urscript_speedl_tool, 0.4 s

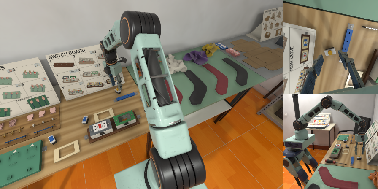R -170 611 608, 0 100 -1, 77 -1 -64, 56. Base. Camera 687, 0 76 65, 100 0 0

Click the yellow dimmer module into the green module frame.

speedl(in_tool([0.007, -0.007, 0.015, 0.00, 0.00, -0.02]), a=5)
rq_move(152)
set_base([0.000, 0.000, 0.000])
